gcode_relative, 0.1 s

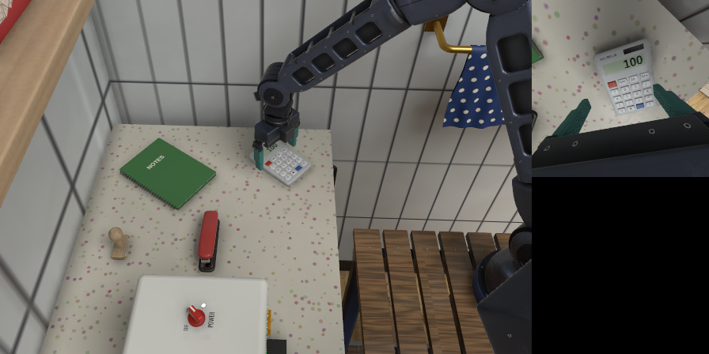R 469 480 59, 0 0 -100, 73 -69 -1, 110. Camera -451 480 1042, 65 2 -76, 4 -100 1

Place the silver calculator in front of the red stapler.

G91 G1 X0.9 Y-0.4 Z-0.6
